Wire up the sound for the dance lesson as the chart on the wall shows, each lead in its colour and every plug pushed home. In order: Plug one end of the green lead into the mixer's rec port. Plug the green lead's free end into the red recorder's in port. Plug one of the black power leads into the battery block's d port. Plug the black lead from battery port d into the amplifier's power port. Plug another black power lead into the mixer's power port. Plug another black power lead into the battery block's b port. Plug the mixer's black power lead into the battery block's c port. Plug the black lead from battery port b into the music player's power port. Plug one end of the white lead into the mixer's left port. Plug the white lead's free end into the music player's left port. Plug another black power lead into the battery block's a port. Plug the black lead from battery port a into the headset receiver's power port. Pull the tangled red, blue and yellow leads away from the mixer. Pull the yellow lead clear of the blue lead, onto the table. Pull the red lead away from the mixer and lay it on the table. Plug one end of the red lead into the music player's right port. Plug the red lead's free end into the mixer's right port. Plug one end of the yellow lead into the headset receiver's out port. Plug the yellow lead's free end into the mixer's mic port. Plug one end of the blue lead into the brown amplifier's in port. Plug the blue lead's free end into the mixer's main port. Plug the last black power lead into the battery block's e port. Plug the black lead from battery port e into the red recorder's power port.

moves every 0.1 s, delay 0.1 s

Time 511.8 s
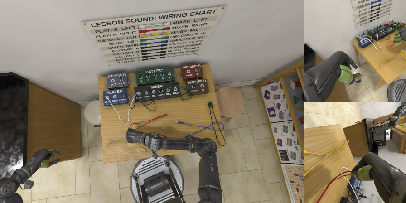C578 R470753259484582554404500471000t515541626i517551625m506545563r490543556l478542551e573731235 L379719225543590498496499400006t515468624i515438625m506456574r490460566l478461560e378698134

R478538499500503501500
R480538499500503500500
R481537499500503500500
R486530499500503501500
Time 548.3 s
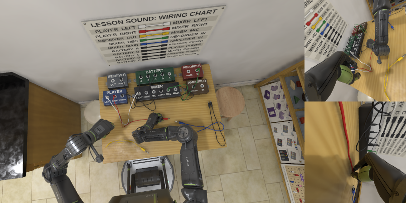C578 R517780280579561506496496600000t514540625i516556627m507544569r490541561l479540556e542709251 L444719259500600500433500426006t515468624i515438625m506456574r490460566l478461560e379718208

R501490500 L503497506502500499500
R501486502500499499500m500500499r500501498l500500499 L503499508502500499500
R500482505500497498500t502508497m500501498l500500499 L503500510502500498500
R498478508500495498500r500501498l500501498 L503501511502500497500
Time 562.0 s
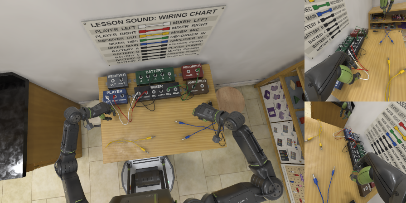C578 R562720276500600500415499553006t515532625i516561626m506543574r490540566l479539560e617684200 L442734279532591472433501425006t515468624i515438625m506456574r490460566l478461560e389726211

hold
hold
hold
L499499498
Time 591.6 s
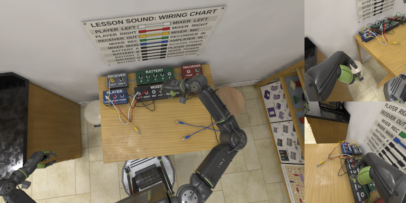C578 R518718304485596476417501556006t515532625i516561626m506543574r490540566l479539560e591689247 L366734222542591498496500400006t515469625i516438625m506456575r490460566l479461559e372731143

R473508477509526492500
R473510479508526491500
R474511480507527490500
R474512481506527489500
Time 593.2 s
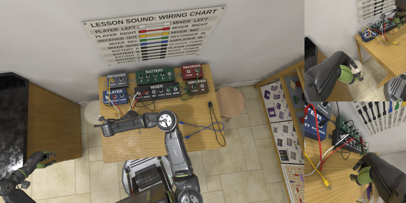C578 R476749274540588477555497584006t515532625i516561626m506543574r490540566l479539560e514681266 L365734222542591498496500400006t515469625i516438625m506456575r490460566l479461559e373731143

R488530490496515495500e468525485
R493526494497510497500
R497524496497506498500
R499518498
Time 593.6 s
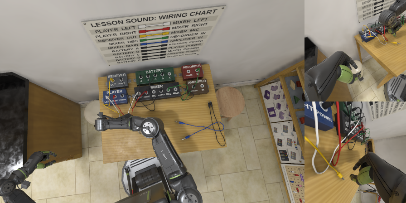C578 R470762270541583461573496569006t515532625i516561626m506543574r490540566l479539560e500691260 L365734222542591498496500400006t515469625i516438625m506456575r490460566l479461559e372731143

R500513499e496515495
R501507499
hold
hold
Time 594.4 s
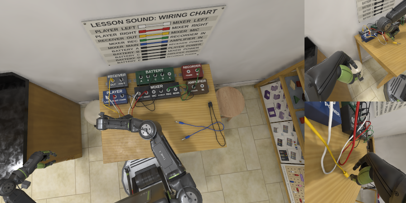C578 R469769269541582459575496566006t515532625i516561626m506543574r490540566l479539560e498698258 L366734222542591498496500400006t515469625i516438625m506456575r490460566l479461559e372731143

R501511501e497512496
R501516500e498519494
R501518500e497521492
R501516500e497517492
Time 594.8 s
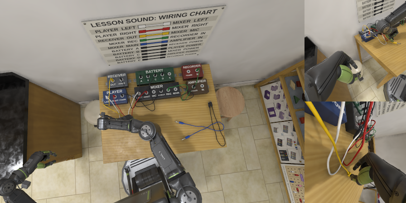C578 R469774270541582459575496566006t515532625i516561626m506543574r490540566l479539560e497702256 L366734222542591498496500400006t515469625i516438625m506456575r490460566l479461559e372732143

R501513499e497513493
R501508499e498509495
R501505499e499509495
R501504499e499506496
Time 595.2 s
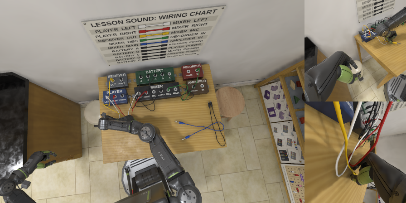C578 R469780270541582459575496566005t515532625i516561626m506543574r490540566l479539560e497708254 L366734222542591498496500400006t515469625i516438625m506456575r490460566l479461559e372731143

R502505499
Rt502499500
hold
R503504498500500501500
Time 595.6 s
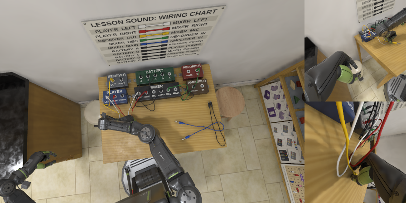C578 R469780270541582459575496566005t513532624i515561626m506543574r490540566l479539560e496709253 L366734222542591498496500400006t515469625i516438625m506456575r490460566l479461559e372731143

Rt503499500i500501499
hold
R502504498t504499500
R502503499t503499500i500501500
R502501499t503505499i501496499m500500499r500500499l500500499
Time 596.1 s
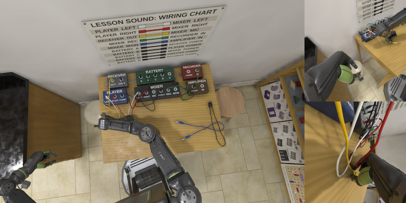C578 R469780270540582459575496566006t513532624i515562625m506543575r490540566l479539560e497709253 L366734222542591498496500400006t515469625i516438625m506456575r490460566l479461559e372731143

Rt503510498i502491498m500500497r500500497l500500497
Rt503512497i502489497l501500497
Rm500500497r500500497
R501500498t501505499i501493498m500500497r500500497l501501498
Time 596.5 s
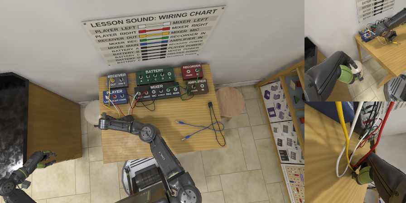C578 R469780270540582459575496566000t515540622i516557624m506544572r490540564l479539557e497709253 L366734222542591498496500400006t515469625i516438625m506456575r490460566l479461559e372731143

Rm500500497r500500497l500500498
Rm500500497r500500497l500500498
Rt501506498i501492498m500500497r500500497l500500498
R501499498t501507498i501491497m500500497l500501498
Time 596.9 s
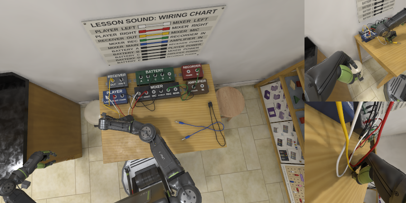C578 R469780270540582459575496566000t515540622i516556624m507544568r490540560l479540555e497709253 L366734222542591498496500400006t515469625i516438625m506456575r490460566l479461559e372731143

R500493496t501508498m500500497r500501498l500501498e497491502
R499485495i502490496m500500497r500501498l500501498e497484504
R499474496i501491497l500501498e498475507
R500467496t501503499i501495499m500501498r499501499e498468508
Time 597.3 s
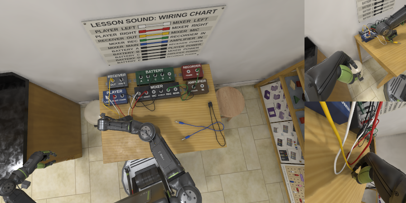C578 R468776268540582459575497566000t515540623i516556624m507544564r491541557l478541552e497706255 L366734222542591498496500400006t515469625i516438625m506456575r490460566l479461559e372731143

R500463496t500499500i500501500m499500510r499500508l500498507e497464507
R500463497t501503499i501497499m500499508r500500506l501498506e498466505
R501465498t500500501i499500500m500500508r500500507l501498506e498468503
R501469498t500503499i500496499m500501500r500500501l500500501e497473501
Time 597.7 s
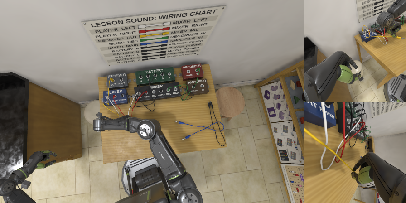C578 R468761267540582459575497566000t515540623i517556624m506543572r490541563l479539557e497691258 L366734222542591498496500400006t515469625i516438625m506456575r490460566l479461559e372731143

R501480499m500500497r500500497l500500498e497483500
Rr500500497e497497498
R501499500500500499500m500500497r500500497l501501498
Rm500500497r500500497l501501498
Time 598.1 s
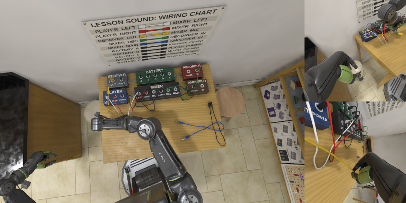C578 R467754267540582459575497566000t515539623i516556624m507544570r490540562l479539556e497683259 L366734222542591498496500400006t515469625i516438625m506456575r490460566l479461559e372731143

R502499499m500500497l500501498
Rm500500497r500501498
Rl500501499
Rr500501499
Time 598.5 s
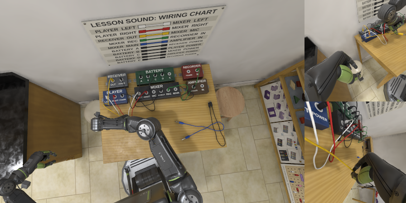C578 R468754267541582459575496566000t515539623i516556624m507544566r490541559l479541554e497683258 L366734222542591498496500400006t515469625i516438625m506456575r490460566l479461559e372731143

Rl500500499
hold
R502500500
hold
hold
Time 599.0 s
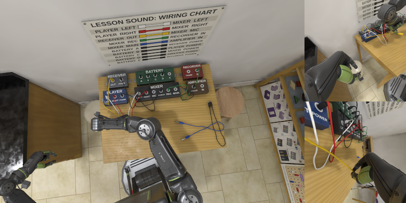C578 R468754267541582459575496566000t515539623i516556624m507544565r490542558l478541553e497683258 L366734222542591498496500400006t515469625i516438625m506456575r490460566l479461559e372731143

hold
hold
R505492505499497500500 L505497503
R510486512499492500500 L510495508501501501500
R516483520499488499500 L514494513502501502500
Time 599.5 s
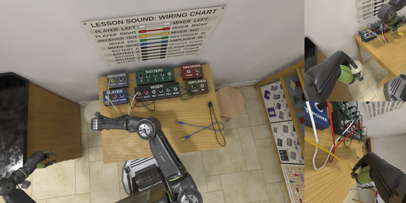C578 R468753268541581459574496568000t515539623i516556624m507544565r490542558l478541553e497682259 L366734222542591498496500400006t515469625i516438625m506456575r490460566l479461559e372731143

R520483526498484498500 L517496516502501502500
R523482531497480497500 L520497519502501503500
R524481535498478497500t501505499i501495499 L523498523503502503500
R523480537498477497500t501507498i501494498m500501498r500501499l500501499 L526499526503502503500
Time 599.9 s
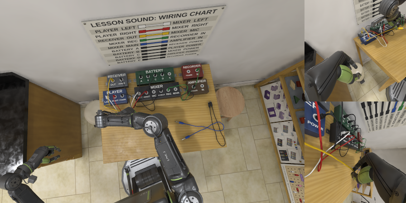C578 R476746279552579468556497583000t515539623i516556624m507544565r490542558l478541553e505675262 L373733230539592500494502400006t515469625i516438625m506456575r490460566l479461559e373732148

R522480537498476497500t501508497i501493497r500501498 L529499528503502503500
R521481537499475496500t501510497i501491497l500501499 L530499530504502504500
R520481537499476496500t501511496i502489496m500500499 L531500531504502504500
R518481537499476496500t501512496 L531500531504502504500
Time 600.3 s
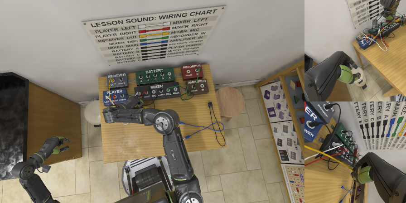C578 R486738296564575486523498597000t515540623i516556624m507545564r490543557l478542552e516666265 L384733242534594502490506401006t515469625i516438625m506456575r490460566l479461559e375734157

R517482536500475496500 L530500530504502504500e513506528
R514483532500477496500l501500499e527490501 L530501530504502503500
R511485527500480496500e528501503 L530501530504502503500
R508488521501484497500r499501499 L530501530504502504500
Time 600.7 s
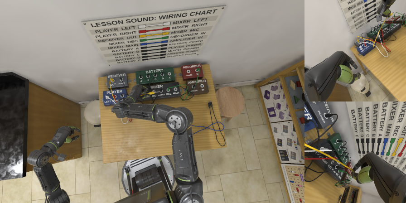C578 R493730313570571509487500599000t515540623i516555625m507545563r490543556l478542551e528660265 L396734256529595506486510401006t515469625i516438625m506456575r490460566l479461559e380736169

R507491515500489499500 L530502530504502504500
R506491509499494505500t501510497i502490497 L530502530505502503500
R507492503497498511500t501505498i501495498 L529502529505502503500
R508494501495500517500t500504499i500496499r500500501l500500501 L529502530504502503500
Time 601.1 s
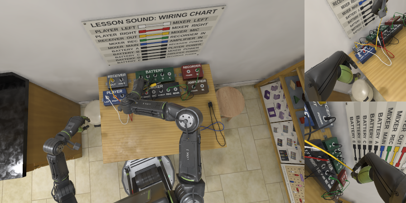C578 R496726321567571521470500595000t516540624i517555625m507545563r490543556l478542551e537659266 L409735270524596510482515403006t515469625i516438625m506456575r490460566l479461559e386737181

R510498502494500521500t500505499m500500501r500499501l500499501 L530503530504502503500
R511501503492500526500i500495498 L530503530504502504500
R511504503490500530500r500500501l501499501e547513492 L529503530505502504500
R510507502489500532500t501506498i501494498m500500501r500500501e547517489 L529503529505503503500
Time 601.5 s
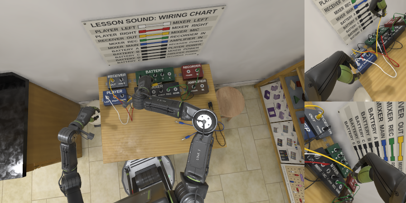C578 R499726322542590514470500595000t515540624i516556625m507545564r490542557l478541552e554661264 L421737284520597515478519404006t515469625i516438625m506456575r490460566l479461559e394736191

R509508502489500534500t501507498i502492498e545522487 L529504529504503503500e511489521
R510511502489500534500t501508497i502490497m500500499r500500499l500501499 L529505529504502503500e505483520
R510513502489500534500t501510496i502489496 L528505529505502503500e509485520
R510517502489500533500t501512495i502488495r500501498 L527506529505502502500e518490520
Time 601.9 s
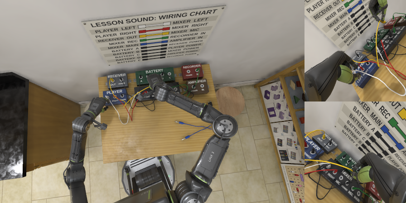C578 R501731323494600498469500595000t516540624i517556625m507545564r490542558l478541552e574670258 L434739298516597520473523406006t515469625i516438625m506456575r490460566l479461559e399731201

R511520503489500532500t501514495i502487495 L526507528505502502500
R511520503491501529500 L524506525504502502500
R510521503493501524500 L521506522504501502500
R508520502495501518500t500511496i501489496m500500499 L518507518504501502500
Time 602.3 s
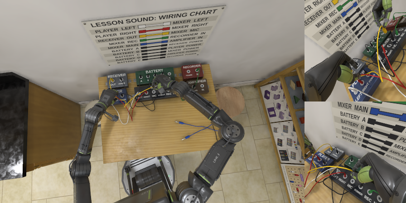C578 R504739324450585483469500595000t516540624i517555625m507545563r490543556l478542551e585683253 L446743311513596525469527409006t515469625i516438625m506456575r490460566l479461559e408727209

R506518501496501513500t500510497i500490497 L514508514503501501500e513490511
R503516499497500508500t500505498i500494498 L510508510502501501500e506489509
R501513498499500504500m500500501r500500501 L507507507e505492506
R500507498t501506498m500500502l501499501 L503505502e505498503
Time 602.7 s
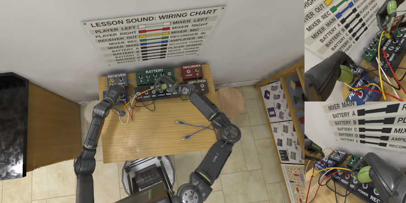C578 R507746325433572479470500595000t515540624i516555625m507545562r490543556l478542551e586693251 L452746319510595528467530411006t515469625i516438625m506456575r490460566l479461559e413723213

Rr500499501
R499499498
Rm500500501r500500501l500500501
L499499499
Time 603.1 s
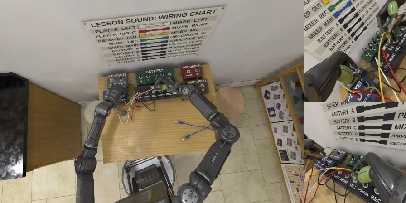C578 R507748325432571479470500595000t515540624i516555625m507545564r490542557l479541552e586695251 L453748320510595529467530411006t515469625i516438625m506456575r490460566l479461559e414723214

hold
R498498498
R497497497
hold
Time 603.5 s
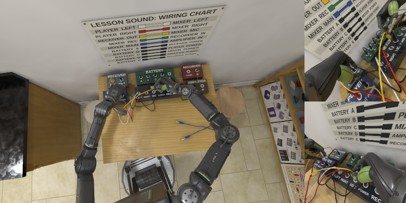C578 R506748325433571479470500595000t515540624i516555625m507545565r490543558l478541553e585695251 L453748320510595529467530411006t515469625i516438625m506456575r490460566l479461559e414723214

hold
R499499499499500501500
R498500499497500505500
R496501498495500510500
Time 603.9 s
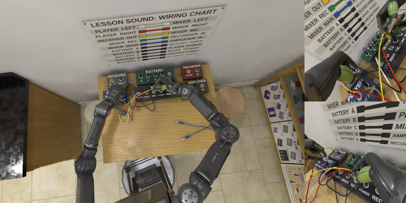C578 R506748325431569478470500595000t515540624i516555625m507545565r490543558l478541553e585695251 L453748320510595529467530411006t515469625i516438625m506456575r490460566l479461559e414723214

R495501498494500513500
R494501498494500513500
R495501498494500513500e491523500
R497501498494500512500e491524498
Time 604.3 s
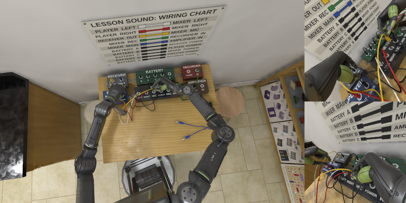C578 R503749325420554472469503595000t515540624i516555625m507545565r490543558l478541553e583702251 L453748320510595529467530411006t515469625i516438625m506456575r490460566l479461559e414723214

R499501499496501507500
hold
hold
hold
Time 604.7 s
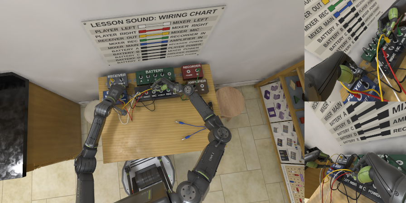C578 R503749325416545471470505595000t515540624i516555625m507545565r490543558l478541553e582708250 L453748320510595529467530411006t515469625i516438625m506456575r490460566l479461559e414723214

R498500497 L506499493500497500500
R497501497 L512499486500493500500
R497501497e495508500 L519499480501489500500e502512493
R497501498e495509500 L523499476501486500500e503511494
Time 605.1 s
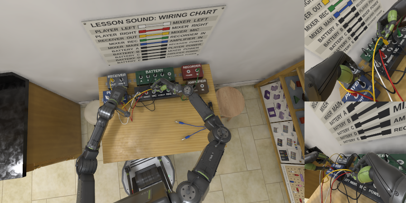C578 R502750324416545471470505595000t515540624i516555625m507545565r490543558l478541553e582708250 L457748317508595529473530409006t515469625i516438625m506456575r490460566l479461559e415725212

R497501498e496507500 L529500471500484500500e507508497
R498501498500500500500e496506500 L532500469500482500500e509502501
R498500498e496505500 L530500471500483500500e510496505
R498501498e496505500 L526500474500485499500e511493508
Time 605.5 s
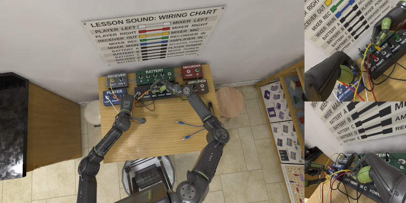C578 R501751324416545470469505595000t515540624i516555625m507545565r490543558l478541553e581711249 L469749305501595531496531405006t515469625i516438625m506456575r490460566l479461559e417729210

R497500498e497505500 L520500479499488499500e511492509
Re497505500 L514499484499491500500e510491509
R498499498 L508498491500495500500e506494506
hold
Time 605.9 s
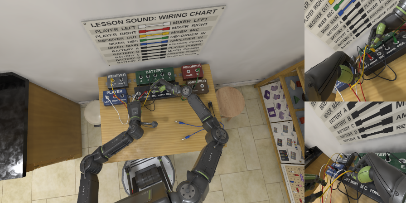C578 R500751324416545470469505595000t515540624i516555625m507545565r490543558l478541553e580713249 L477749297496595531512531406006t515469625i516438625m506456575r490460566l479461559e420726213

hold
R500498499 L499499499
hold
hold
hold
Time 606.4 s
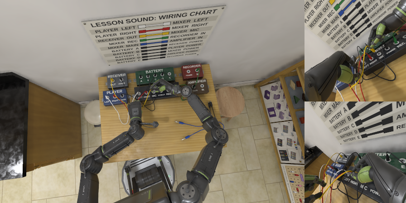C578 R500752324416545470469505595000t515540624i516555625m507545565r490543558l478541553e580713249 L478749297496595531513531406006t515469625i516438625m506456575r490460566l479461559e421726214

R500498498 L499499498
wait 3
R503501502
R506503504
hold
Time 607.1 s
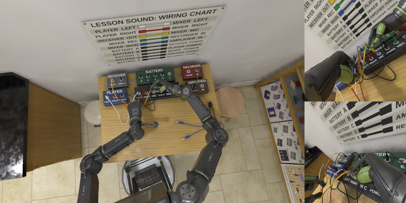C578 R501752324416545470469505595000t515540624i516555625m507545565r490543558l478541553e580714249 L477749297496595531513531406006t515469625i516438625m506456575r490460566l479461559e421726214

R501499500
hold
hold
R499500499
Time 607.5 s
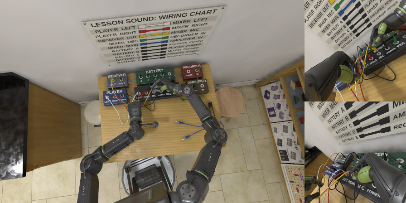C578 R502753325416545470469505595000t515540624i516555625m507545565r490543558l478541553e579714249 L477749297496595531513531406006t515468625i516438625m506456575r490460566l479461559e421726214

R498501500
R498501500
R499501500
R500502499
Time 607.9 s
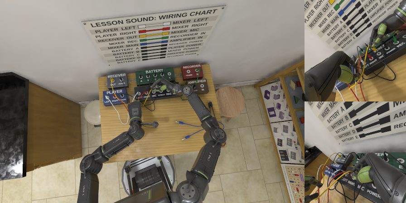C578 R502753326416545470469505595000t515540624i516555625m507545565r490543558l478541553e578715249 L477749297496595531513531406006t515468625i516438625m506456575r490460566l479461559e421726214

R500503498
R500503498t500507498i501493498
R501503499500500499500t500509497i501492497m500500499r500500499l500500499
R502502499502500494500t500508498i501494498m500499500e500500500
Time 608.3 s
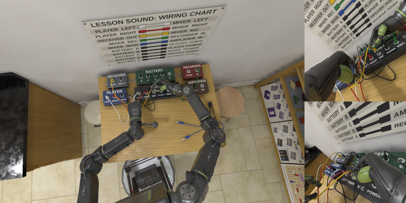C578 R502754325416545470469505595000t516539624i517555625m507545565r490543558l478541553e578715249 L477749297496595531513531406006t515468625i516438625m506456575r490460566l479461559e421726214

R502501499505500489500m500499501r500499500l501500501
R502499499507500486500m500499502r500499502
R502499499507500486500
R503499499506500486500i500494498m500500502l500499501
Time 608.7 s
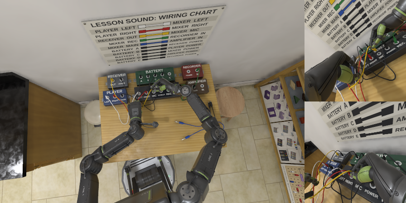C578 R502754326422557473469503595000t517539625i517554625m507544566r490542558l479541553e580712249 L477749297496595531513531406006t515468625i516438625m506456575r490460566l479461559e421726214

R502499499506500486500r500500501l500499501
R502500499506500485500
R501501499506499486500
R501501499504499491500
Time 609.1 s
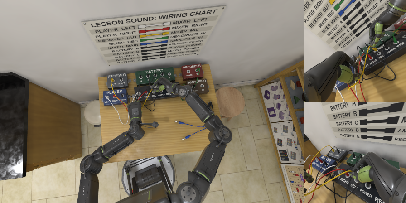C578 R503754326435573479469501595000t517539625i516554625m507544568r490541560l478540554e582705251 L477749297496595531513531406006t515468625i516438625m506456575r490460566l479461559e421726214

hold
R501503498
hold
hold
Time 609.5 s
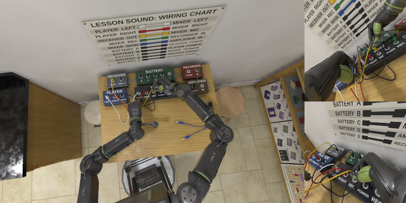C578 R504754326441578481469499595000t517539625i516554625m507544568r490541560l478540554e582703251 L477749297496595531513531406006t515468625i516438625m506456575r490460566l479461559e421726214

R501499498 Lt500500499
R501496499
R500494499
R499493498 Lt499501500
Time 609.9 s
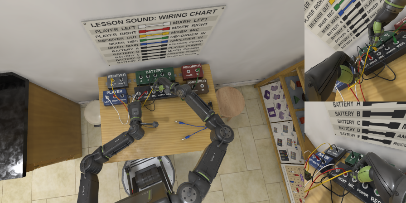C578 R504753326441579481469500595000t517540624i516554625m507544568r490541560l478540554e583703251 L477749297496595531513531406005t515467624i516438625m506456575r490460566l479461559e421726214

R499494498m500500499
Rt499506498r500500499l500501499 Lt500500501
Rm500500498
Rr500501498 Lt500501501
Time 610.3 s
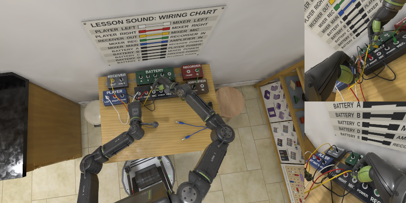C578 R504752326441579481469500595000t516541624i516554625m507544567r490541560l478541554e583702251 L477749297496595531513531406005t515468624i516438625m506456575r490460566l479461559e421726214

R500498499499500501500
R500498498496500506500
R501498498492501511500
R502497498490501513500
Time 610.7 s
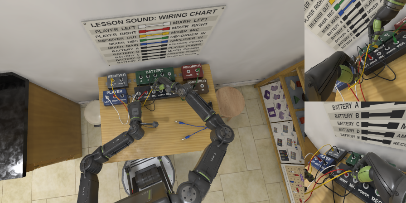C578 R504751326437574478469502595000t516541624i516554625m507544566r490542558l478541553e583703251 L477749297496595531513531406006t515468625i516438625m506456575r490460566l479461559e421726214

R501496497489500514500e494510501
R501496497489500514500
R501497498491500513500
R500499498494500508500
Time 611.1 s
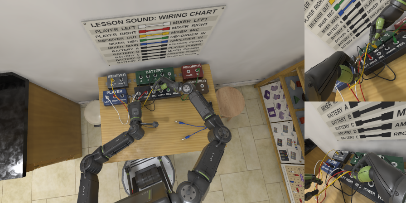C578 R505749325423555467468511594000t515542624i516553625m507544566r490542558l478541553e581707250 L477749297496595531513531406006t515468625i516438625m506456575r490460566l479461559e421726214

Rl501500499
Rt501506498i501494498m500501499r499500499
Rt501508497i501492497m500501498l500501499
Rt502509497i502491497r500501499l500501499
